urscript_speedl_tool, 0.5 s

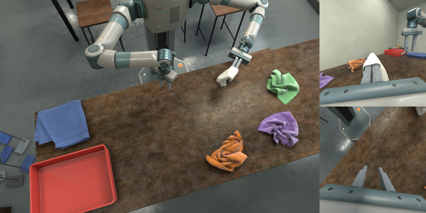R -9 1046 591, 0 100 0, 78 0 -63, 42. L 382 1055 669, -49 1 -87, -86 -13 48, 4. Base. Camera 1238, -4 91 40, 100 4 0

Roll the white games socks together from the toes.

speedl(in_tool([0.000, 0.000, 0.000, 0.00, 0.00, 0.00]), a=5) # right
rq_move(171) # right
speedl(in_tool([-0.006, -0.017, -0.011, 0.06, 0.00, -0.08]), a=5) # left
rq_move(255) # left
set_base([0.000, 0.000, 0.000])
